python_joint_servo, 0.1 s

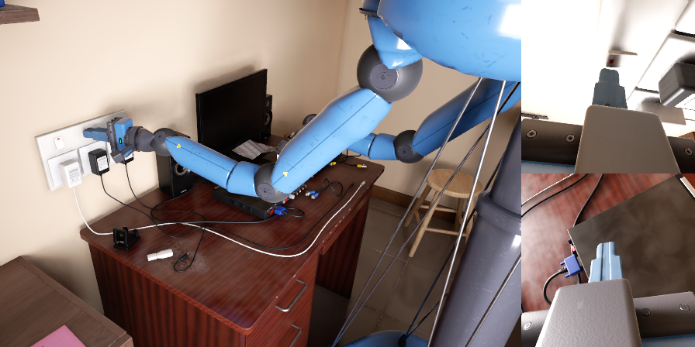R joints -29 32 62 48 -80 -76, 521 210 103, -16 75 -64, 98 21 0, 0. L joints 39 30 73 -46 -19 -46, 629 729 291, 61 79 0, 0 0 -100, 0. Torso joints 636. Base. Camera -454 731 708, 79 -39 -48, -42 -90 3
right.servo_j([-0.498, 0.557, 1.086, 0.839, -1.402, -1.329])
right.gripper.move(0.000)
left.servo_j([0.684, 0.529, 1.271, -0.802, -0.327, -0.795])
left.gripper.move(0.000)
torso.move(0.636)
base.move(0.000, 0.000, 0.000)

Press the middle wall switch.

right.servo_j([-0.499, 0.559, 1.082, 0.839, -1.401, -1.330])
left.servo_j([0.673, 0.572, 1.197, -0.889, -0.314, -0.706])
